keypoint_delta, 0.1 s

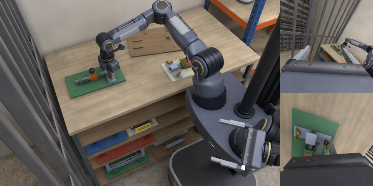R -193 955 912, 0 100 0, 71 0 -71, 15. L 209 692 376, -93 7 36, 33 -29 90, 110. Base. Camera 1003, -3 77 64, 100 4 0

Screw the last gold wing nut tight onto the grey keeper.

R500502500510500489489500510 L500500500500500500500500500 B500500500
